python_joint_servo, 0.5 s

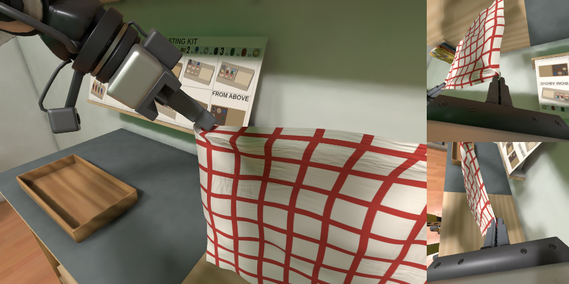R joints 113 74 -70 129 -67 70 -26, 363 -163 1196, 48 57 -67, 86 -17 48, 2. L joints 126 72 -82 132 -73 68 -160, 363 157 1198, 56 -50 -66, 72 69 9, 2. Torso joints 396. Base. Head 24 27. Camera 124 37 1299, 81 36 -46, 41 -91 0
right.servo_j([1.974, 1.291, -1.226, 2.248, -1.169, 1.218, -0.458])
right.gripper.move(0.002)
left.servo_j([2.206, 1.260, -1.434, 2.310, -1.268, 1.187, -2.793])
left.gripper.move(0.002)
torso.move(0.396)
base.move(0.000, 0.000, 0.000)
head.move(0.418, 0.472)

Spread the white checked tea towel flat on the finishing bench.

right.servo_j([1.976, 1.298, -1.224, 2.245, -1.169, 1.229, -0.465])
right.gripper.move(0.000)
left.servo_j([2.207, 1.259, -1.436, 2.307, -1.273, 1.209, -2.797])
left.gripper.move(0.000)
